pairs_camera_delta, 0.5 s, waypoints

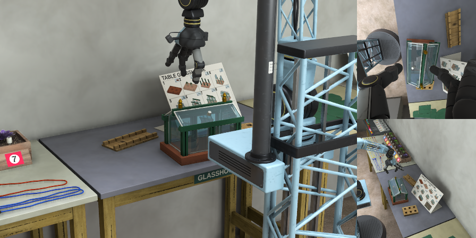R 41 -165 2005, -4 93 36, -44 -34 83, 69, tips 0 -48 176, 30 123 159, 0 45 178, -30 125 157. Base. Camera 792, -1 -95 -31

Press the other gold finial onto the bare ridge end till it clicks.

position x=+7 y=-14 z=-12 rotation rx=+0.0 ry=+0.4 rz=-1.0 thumb thumb_x=+0 thumb_y=+0 thumb_z=+0 index index_x=+0 index_y=+3 index_z=-3 middle middle_x=+0 middle_y=+0 middle_z=+0 ring ring_x=+0 ring_y=-1 ring_z=+1 | base forward=+0 left=+0 turn_left=+0.0
